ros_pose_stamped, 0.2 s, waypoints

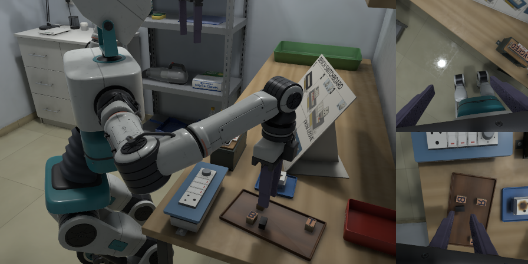R 329 -541 95, 0 0 -100, 83 55 0, 36. L 367 69 340, 0 0 -100, 0 -100 0, 128. Base. Camera -47 -1021 595, 33 81 -49, 93 -38 1
right_pose: {position: {x: 0.3294, y: -0.5409, z: 0.0951}, orientation: {x: -0.473, y: -0.881, z: -0.001, w: 0.000}}
right_gripper: {position: 0.0358}
left_pose: {position: {x: 0.3669, y: 0.0691, z: 0.3396}, orientation: {x: 1.000, y: 0.001, z: 0.000, w: 0.001}}
left_gripper: {position: 0.1280}
base: {forward: 0.0000, left: 0.0000, turn_left: 0.000}

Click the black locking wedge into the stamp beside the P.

right_pose: {position: {x: 0.3286, y: -0.5481, z: 0.0781}, orientation: {x: -0.446, y: -0.895, z: -0.001, w: 0.000}}
left_pose: {position: {x: 0.3669, y: 0.0691, z: 0.3395}, orientation: {x: 1.000, y: 0.001, z: 0.000, w: 0.001}}
